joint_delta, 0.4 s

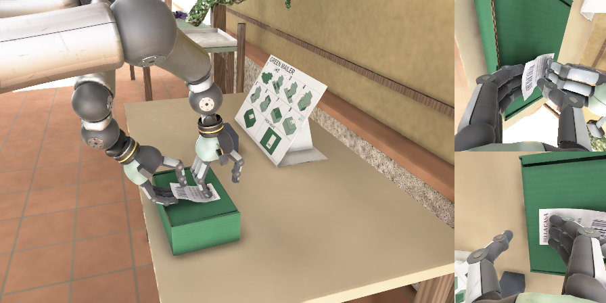R joints 100 3 -123 74 -59 10 -16, 624 -21 109, 16 0 -99, -99 2 -16, 61, tips 0 -39 145, 23 40 146, 0 40 146, -23 39 147. L joints 101 -5 -124 113 -72 -39 29, 507 -17 117, 65 -1 -76, 76 -2 65, 25, tips 0 21 144, 23 -18 146, 0 -22 146, -23 -18 146. Torso joints 751. Base. Camera 318 -783 631, 34 81 -47, 92 -38 1

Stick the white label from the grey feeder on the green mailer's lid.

R491498494501509481505503t500500500i500502501m500502501r500502501 L520570560530534647416498t500500500i500500500m500503500r500500500 B500500500
